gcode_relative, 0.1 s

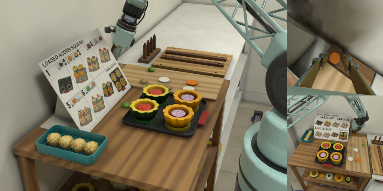R 504 -879 30, 41 2 -91, 5 -100 0, 60. Base. Camera 424 618 713, -6 -88 -48, -100 7 0

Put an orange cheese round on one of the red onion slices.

G91 G1 X0.1 Y-0.4 Z-0.1 A0.0 B0.0 C0.0 S45.8
